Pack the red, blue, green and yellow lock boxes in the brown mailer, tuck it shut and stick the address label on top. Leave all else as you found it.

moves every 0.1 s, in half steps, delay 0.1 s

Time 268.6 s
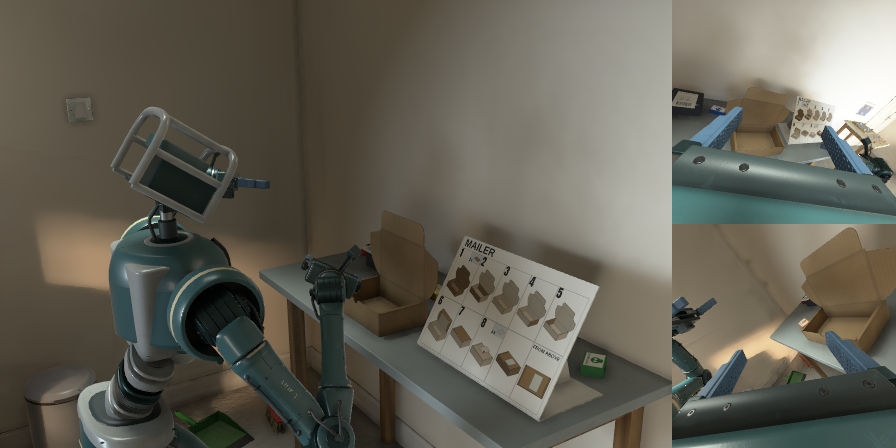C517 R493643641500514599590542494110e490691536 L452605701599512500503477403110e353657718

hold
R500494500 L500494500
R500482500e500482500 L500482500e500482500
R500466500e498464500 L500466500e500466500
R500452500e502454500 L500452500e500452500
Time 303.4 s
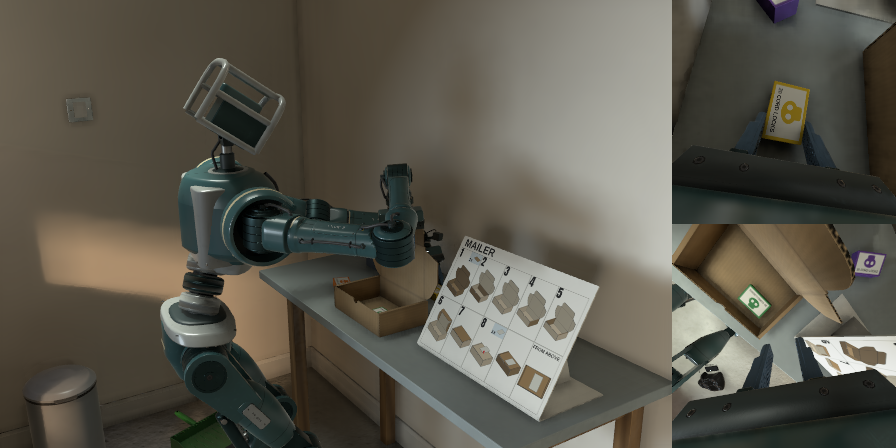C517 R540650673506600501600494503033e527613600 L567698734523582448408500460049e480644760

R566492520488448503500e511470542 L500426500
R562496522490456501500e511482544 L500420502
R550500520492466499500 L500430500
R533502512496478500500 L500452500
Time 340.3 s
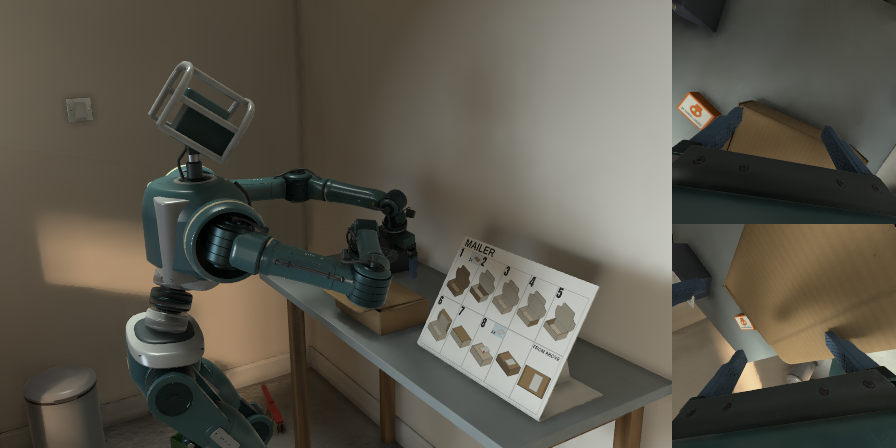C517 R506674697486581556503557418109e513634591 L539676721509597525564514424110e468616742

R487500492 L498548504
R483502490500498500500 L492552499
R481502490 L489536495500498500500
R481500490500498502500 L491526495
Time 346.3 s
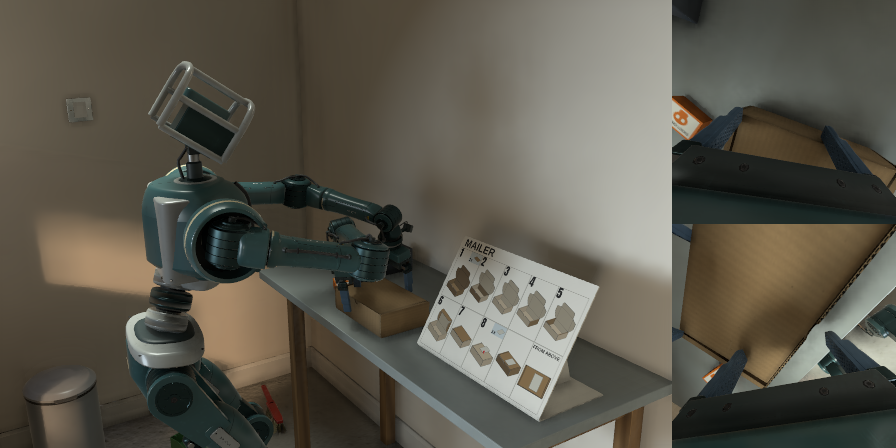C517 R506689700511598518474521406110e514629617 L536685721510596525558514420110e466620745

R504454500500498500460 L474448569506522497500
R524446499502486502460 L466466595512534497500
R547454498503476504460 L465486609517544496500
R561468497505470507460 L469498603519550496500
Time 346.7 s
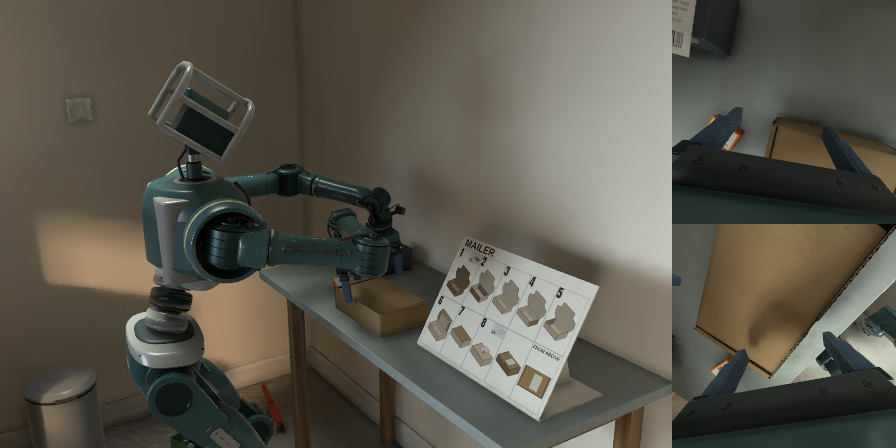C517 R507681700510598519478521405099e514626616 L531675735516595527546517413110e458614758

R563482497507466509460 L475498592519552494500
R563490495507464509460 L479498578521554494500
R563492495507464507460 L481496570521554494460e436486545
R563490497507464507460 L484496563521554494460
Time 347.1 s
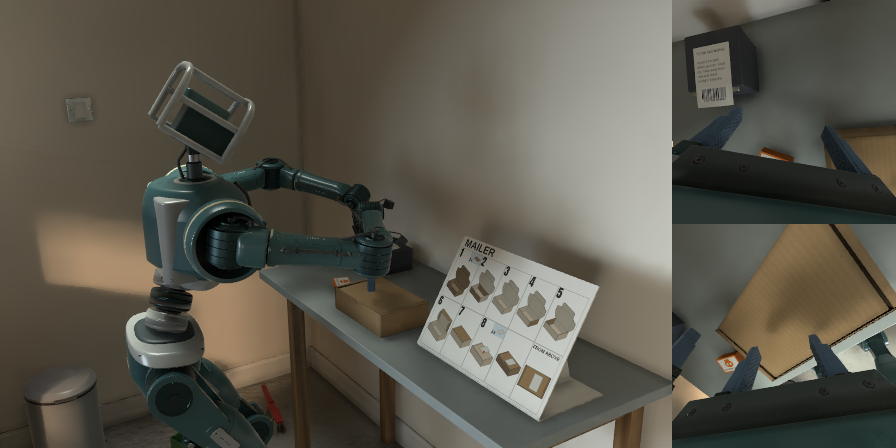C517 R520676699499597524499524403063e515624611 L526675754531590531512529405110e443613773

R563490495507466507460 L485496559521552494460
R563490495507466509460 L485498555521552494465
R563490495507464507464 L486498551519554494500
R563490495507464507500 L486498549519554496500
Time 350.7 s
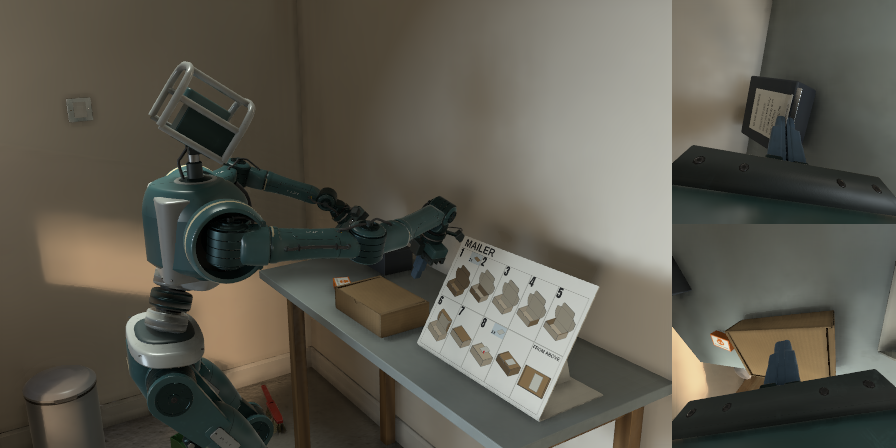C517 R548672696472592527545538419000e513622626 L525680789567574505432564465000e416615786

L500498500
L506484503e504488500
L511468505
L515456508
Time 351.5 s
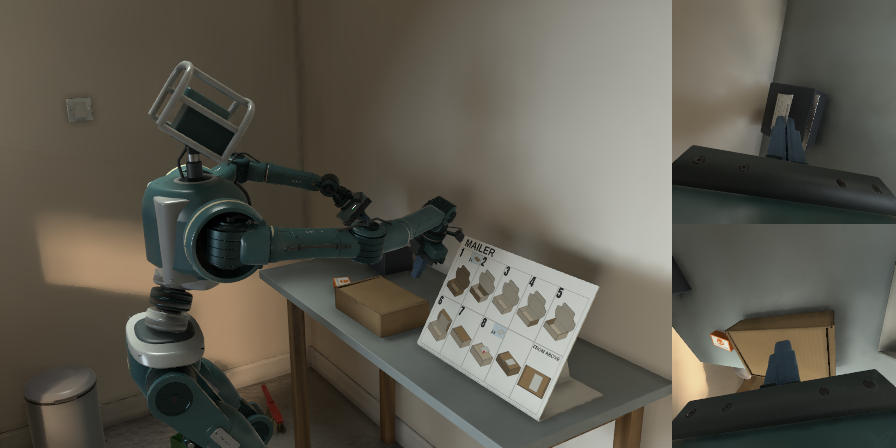C517 R548672696472592527545538419000e513622626 L527667791567574505432564465000e417611785

L504438500
L504462500
L502486500
hold
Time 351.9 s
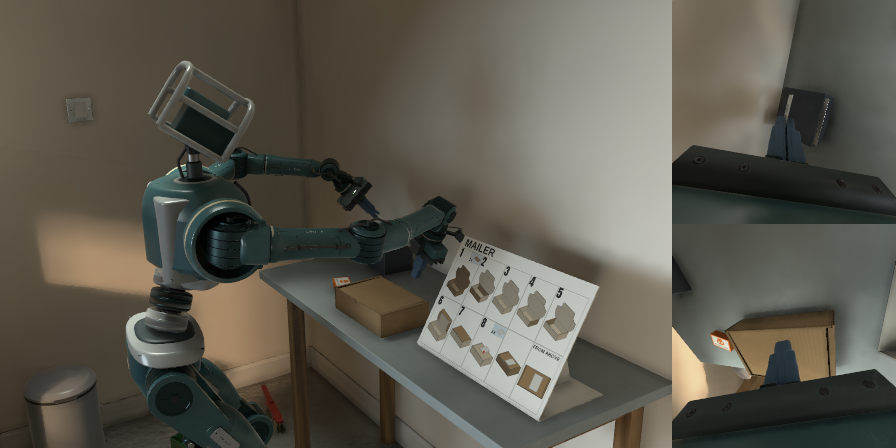C517 R548672696472592527545538419000e513622626 L528656791567574506432564465000e416607785

L500500500
L500500496
L499500472
L501502442e500486498
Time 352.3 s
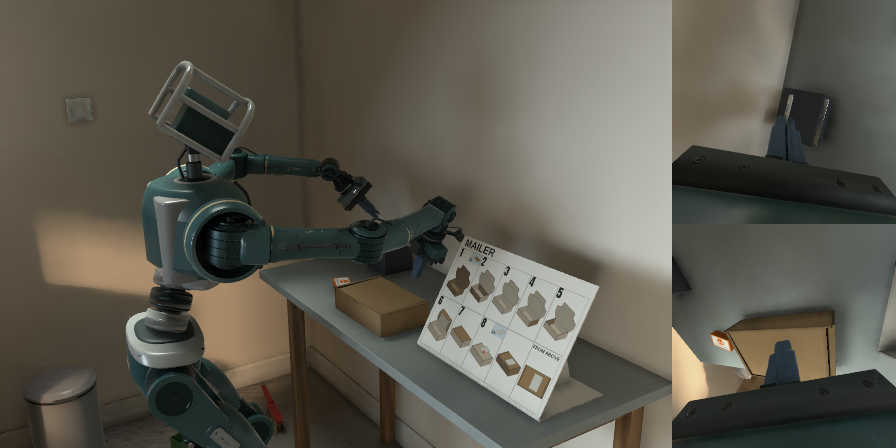C517 R548672696472592527545538419000e513622626 L528656790567574506432564465000e416607785

L500502413
L502502396
L501502387500498500500
L502504383
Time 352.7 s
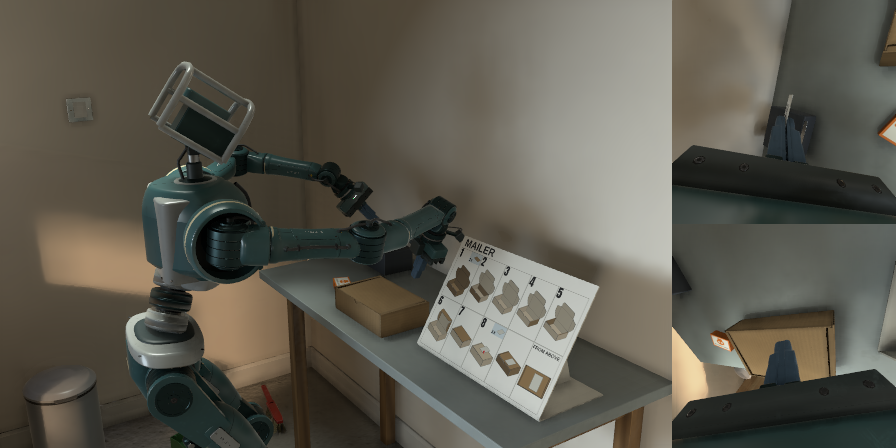C517 R548672696472592527545538419000e513622626 L528656772567574506432564465000e417604785

L500502383
L500504383e544486483
L502504385500498500500
L502502385
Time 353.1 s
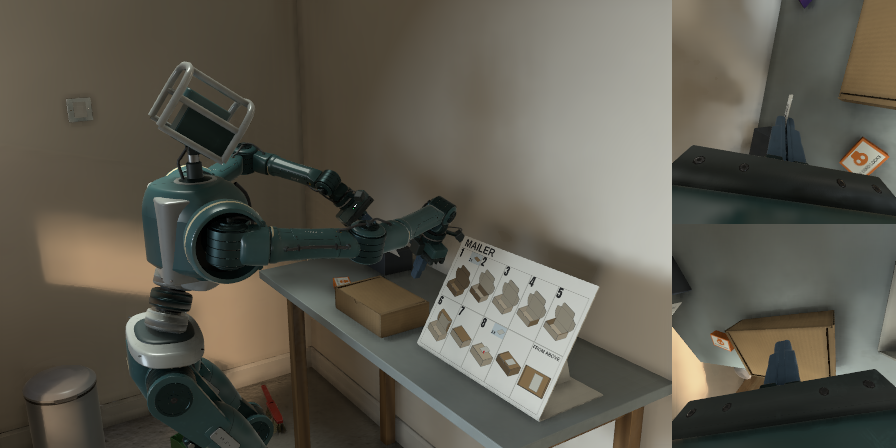C517 R548672696472592527545538419000e513622626 L527657747567574506432565465000e425602782

L500502383
L500502383
L500504383498498502500e574494453
L502506385e577492443
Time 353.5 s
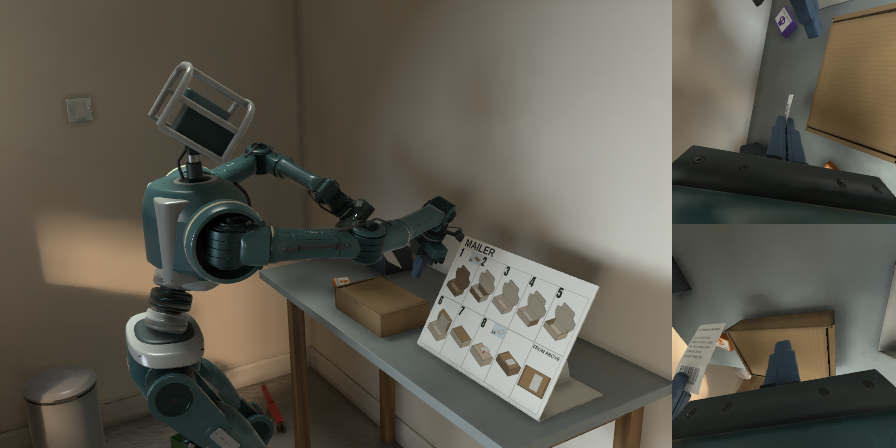C517 R548672696472592527545538419000e513622626 L526657723567574507433565464000e438601775

L502512396
L505522412
L507534440
R496502498 L504542466500500500500
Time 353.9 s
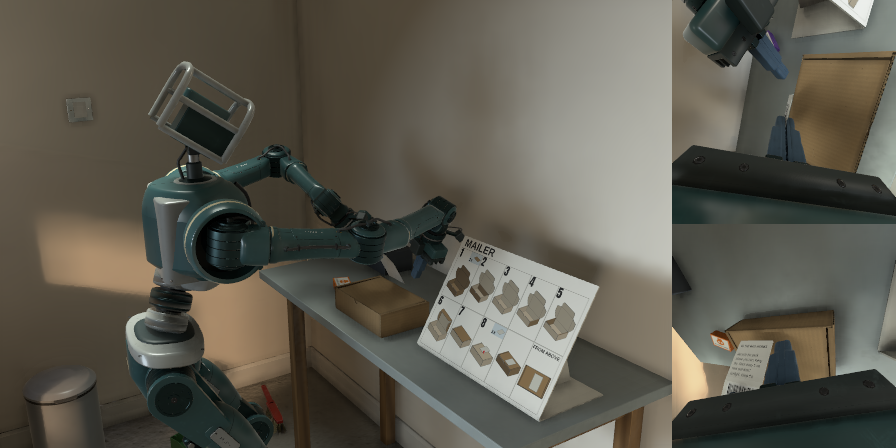C517 R548672696472592527545538419000e513622626 L526661703567574507433564463000e452601764

R479506477 L492540483
R458514463500498500500 L480536483
R456526485 L472540483
R463536522 L472546483
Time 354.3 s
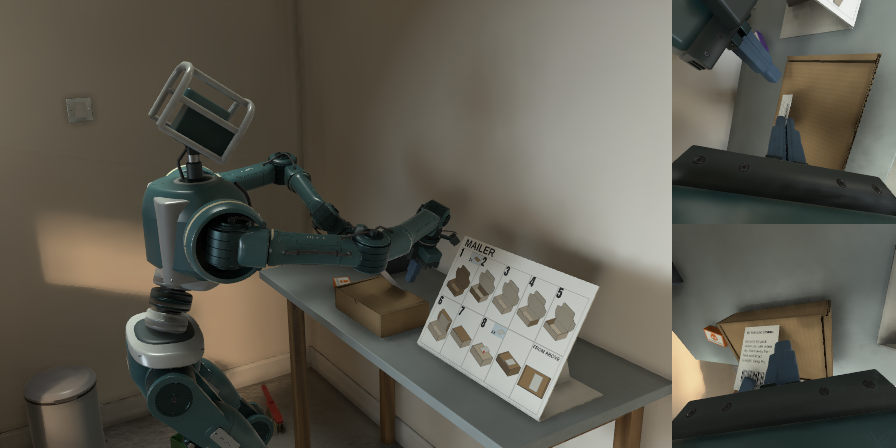C517 R543674691472592527545538419000e514624617 L524669698567574507433564463000e456606760

R473540539 L475550487
R480538532 L481550490e509526489
R490532517 L489544495
R497526506 L494534497
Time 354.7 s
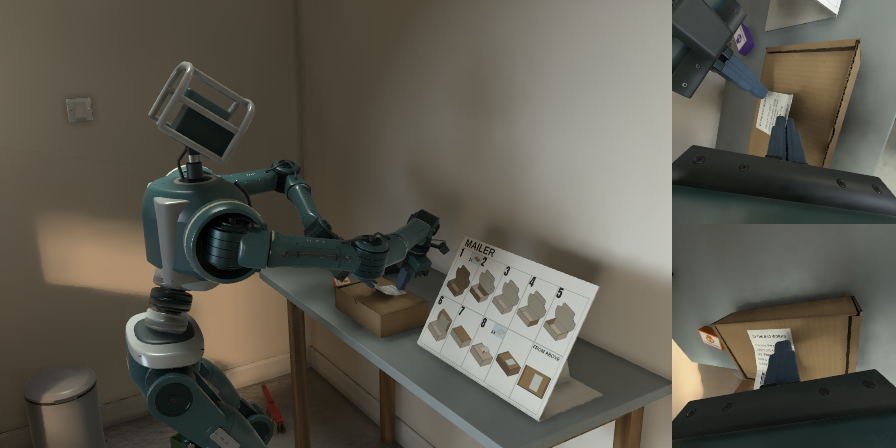C517 R538682698472592527546538419000e513629619 L519679696567574507433564463000e457612759

R500520502 L500520500
R500516500 L500508500502500500500
hold
R500510500
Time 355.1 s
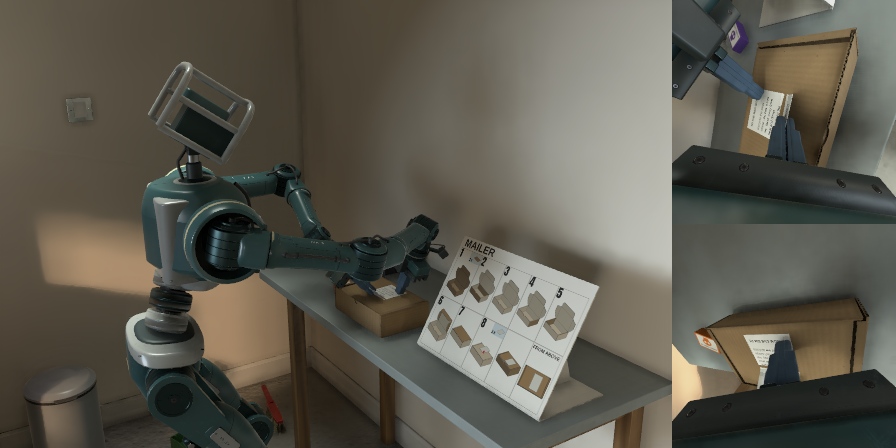C517 R538684698472592528546538420000e513630620 L518682696567574507433564463000e458615758

R500502500
R496492498
R476490485
R457492473
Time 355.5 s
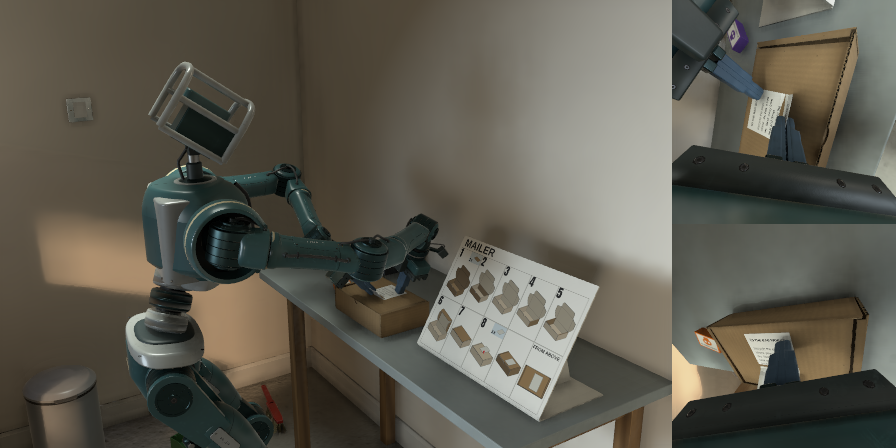C517 R537683698472592527546538419000e513630620 L519683696567574507433564463000e458615758

R465504476
R487512490
R498516500
R500512502
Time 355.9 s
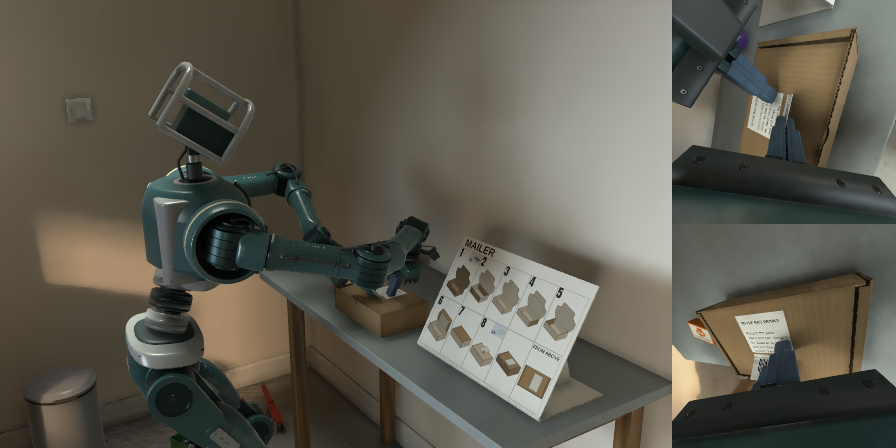C517 R531684694472592527546538419000e514631612 L519683696567574507433564464000e458615758

hold
R500510500
hold
hold
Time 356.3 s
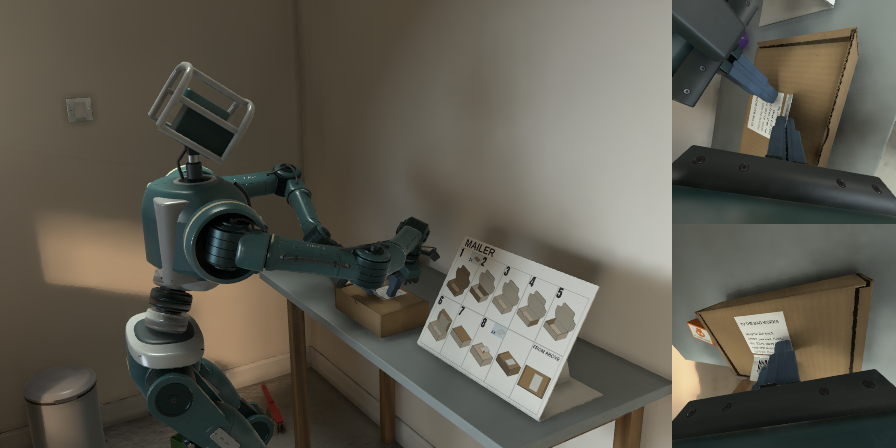C517 R531684694472592527546538419000e514632612 L519682696567574507433564463000e458615758

L500500500500500500514
hold
hold
hold
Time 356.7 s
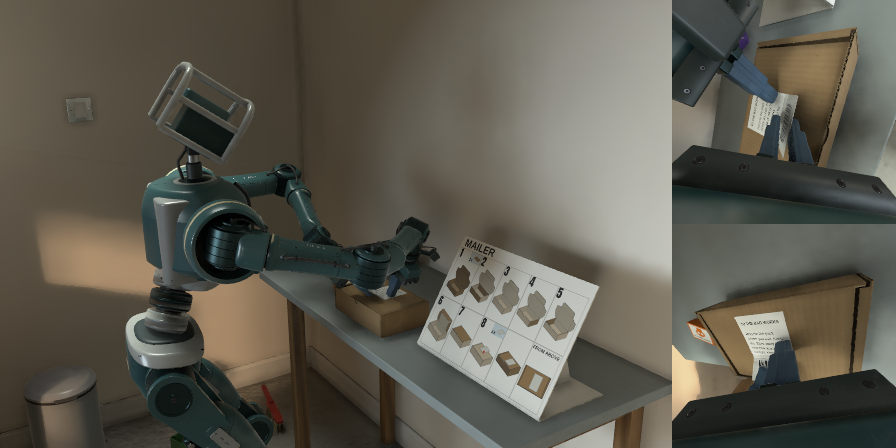C517 R531684694472592528546538419000e514632612 L518682696567574507433564463014e458615758

L495500495
L481498488
L468496482
L464494484
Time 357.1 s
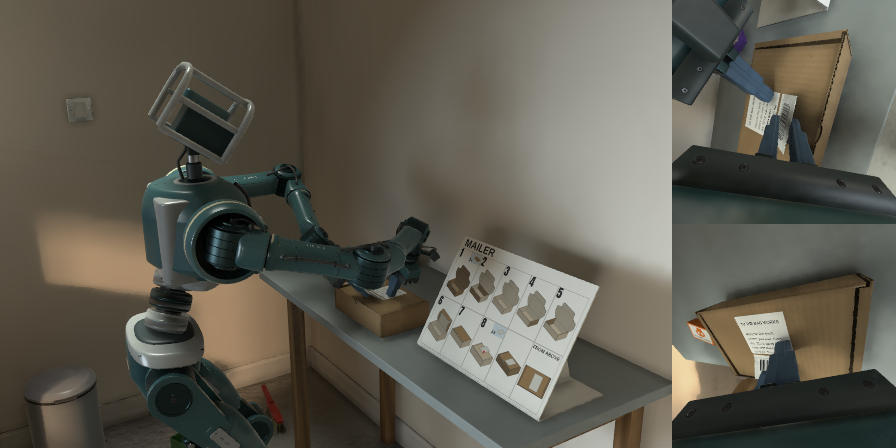C517 R531684694472592528546538420000e514632612 L516682694567574507433564463014e458615758

L462490501
L456480529
R500502500 L451470555e449470554
R500486500 L447462570e432464562
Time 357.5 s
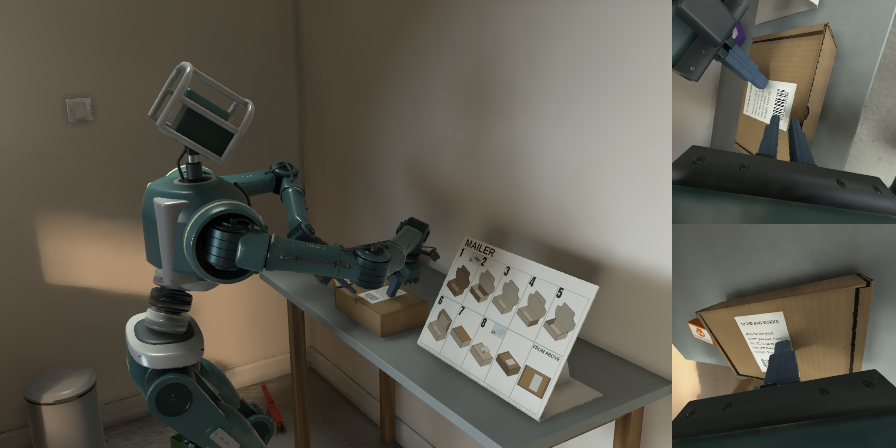C517 R531684694472592528546538420000e514632612 L507679697567574507433564463014e456614761

R489470495 L449456576500500500540e415462568
R468458482 L450452579500500500540e404462565
R451466474 L452450577500500500540
R444486477 L454450577500500500540
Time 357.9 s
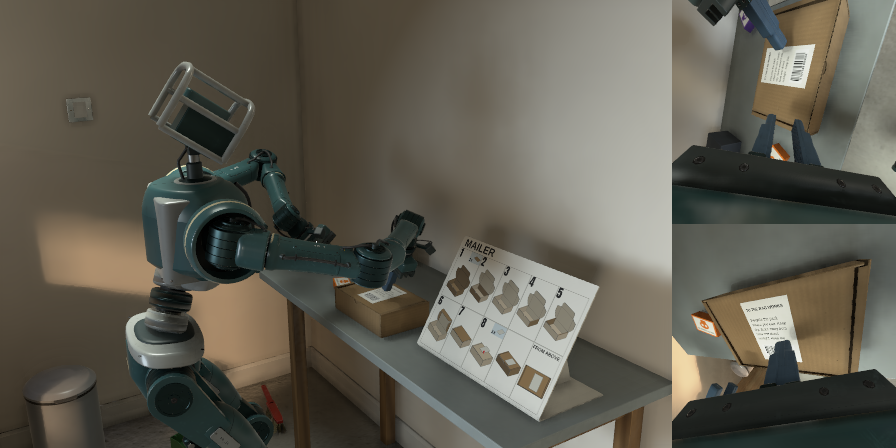C517 R527678692472592527546538419000e514630609 L497669713567574507433564463028e439607775

R453508486 L459454572500500500540
R471526492 L469462559500500500540
R488532497 L479476538502500500540
R498530498 L492490517502500500540
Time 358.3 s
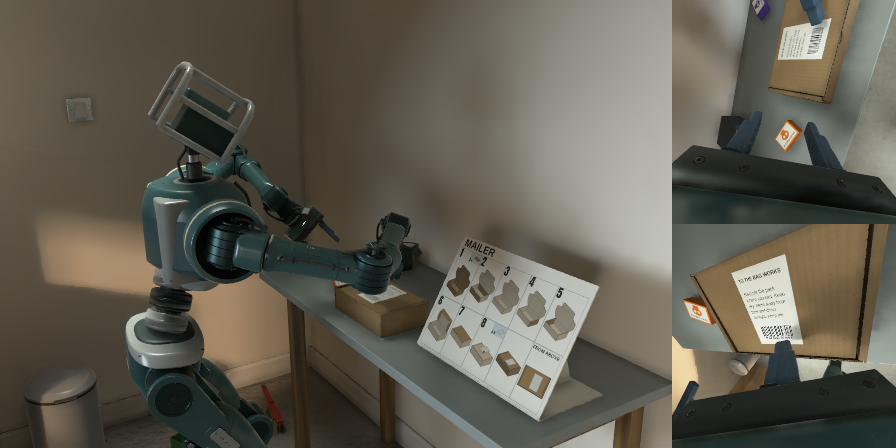C517 R519681690472592527546538419000e514631603 L489660726567574507433565463064e416603785

R500524500 L499498506500498502540
R500520500 L502500502500498502532
R500512500 L500500500
hold
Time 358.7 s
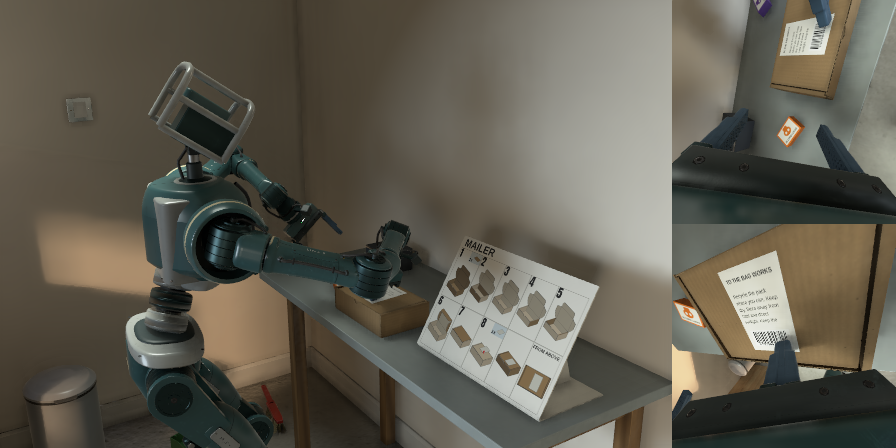C517 R518685690472592527545538419000e514633603 L489660728567574507433564463100e412603786

hold
hold
hold
R500480498
R503454492500500500540
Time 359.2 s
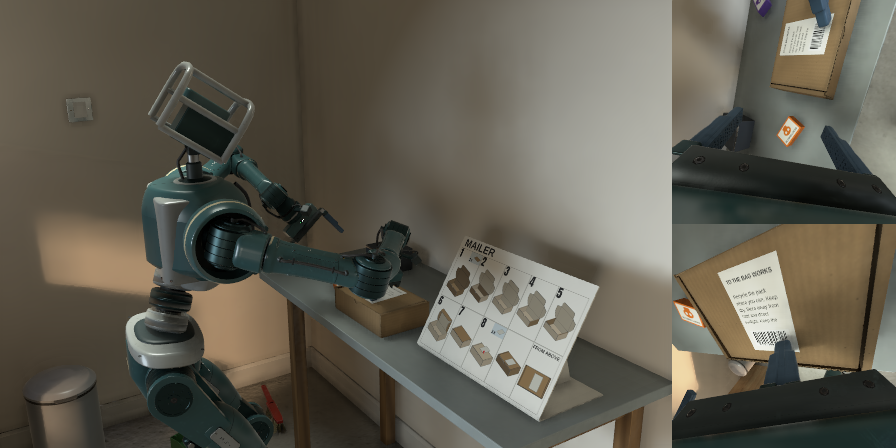C517 R518685690472592527546538419000e514633603 L489660728567574507433564463110e413603786

R516440466500500500540
R530444433500500500540
R541450412500500500540
R539456406500500500540
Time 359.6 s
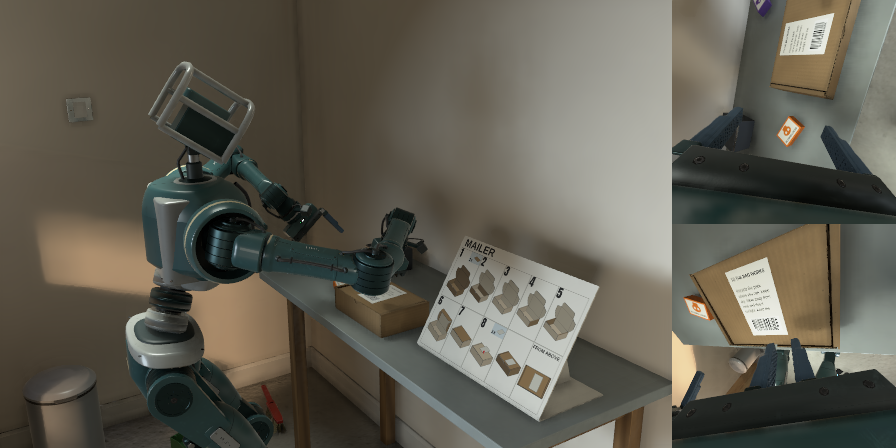C517 R522673680472592527545538419025e514629596 L489660728567574507433564463110e413603786

R539458406500500500540
R539462408498500500540
R536468422498500500540
R527474441500500500540
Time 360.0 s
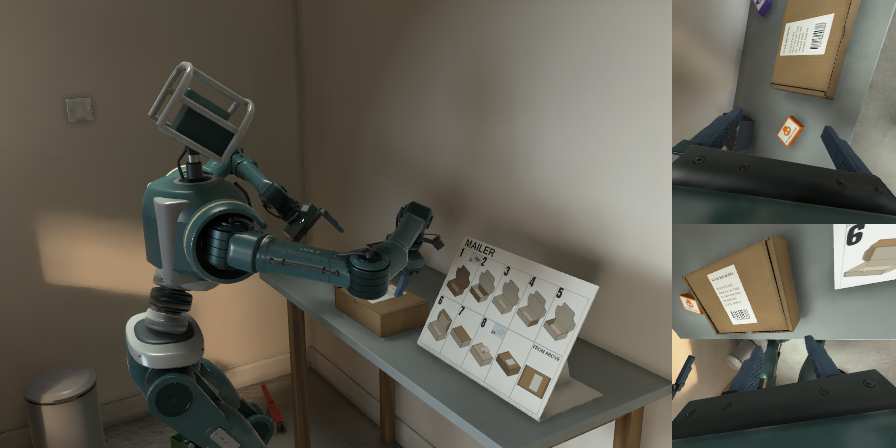C517 R530665661473592527545537419061e512624581 L489660728567574507433564463110e413603786

R514486467500498502540
R505496489500498502535
R500502498498500500500
R500500500
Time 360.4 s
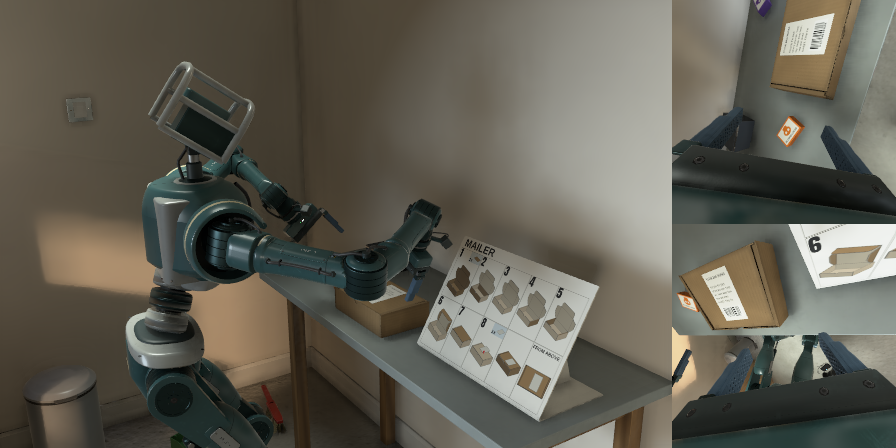C517 R533662655472592527546538420097e511623576 L489660728567574507433564463110e413603786

R500500500
hold
hold
hold
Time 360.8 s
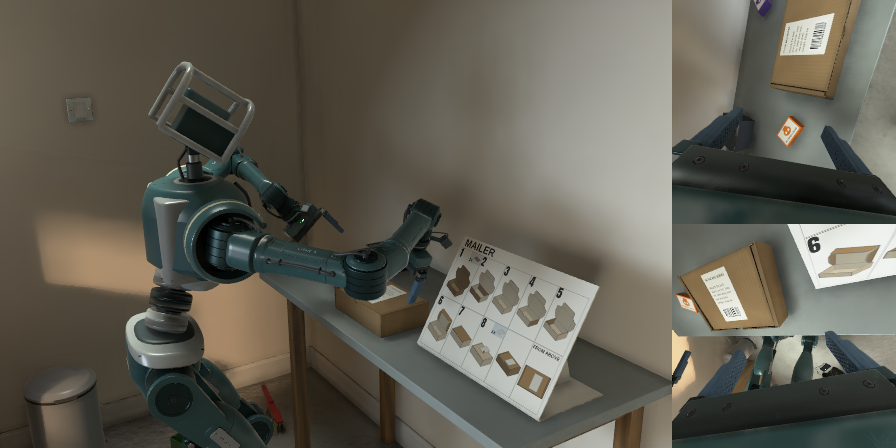C517 R533662655472592527546537419110e511623576 L489660728567574507433564463110e413603786

hold
hold
hold
hold
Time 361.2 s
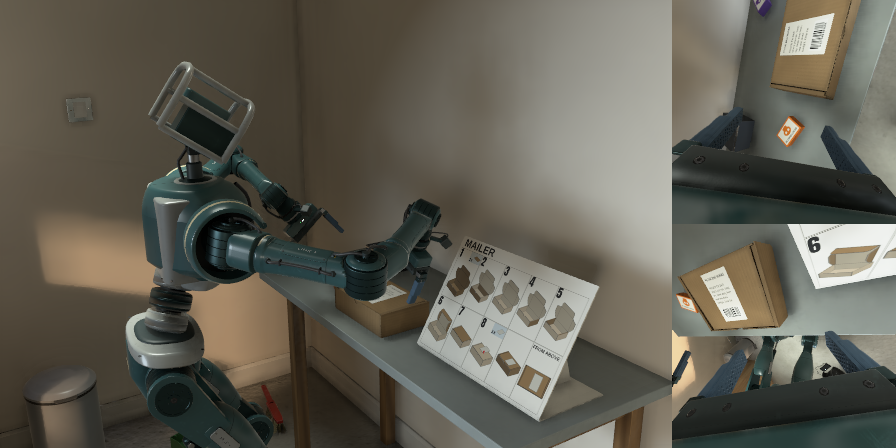C517 R533662655472592527546537419110e511623576 L489660728567574507433564463110e413603786

hold
hold
hold
hold
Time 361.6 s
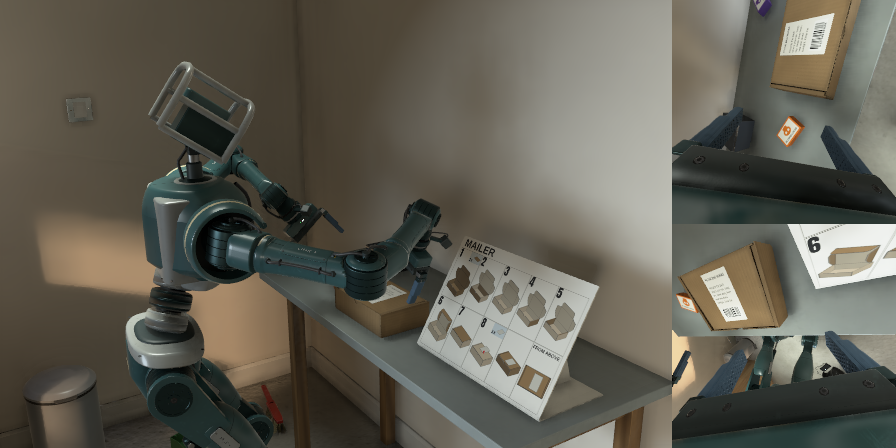C517 R533662655472592527546537419110e511623576 L489660728567574507433564463110e413603786

done
